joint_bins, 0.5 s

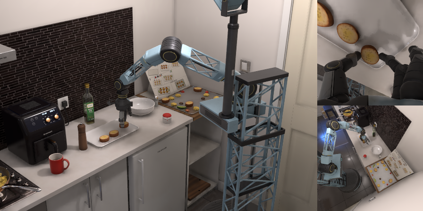R joints -72 57 -33 87 39 47 59, 542 581 72, 1 0 -100, 82 -57 1, 49, tips 0 -37 176, 30 110 168, 0 35 178, -30 112 167. Torso joints 657. Camera -1778 1578 1354, 80 -43 -42, -48 -88 0

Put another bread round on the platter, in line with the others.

128 134 128 126 133 126 126 58 128 128 128 128 128 128 128 128 128 128 128 128 127
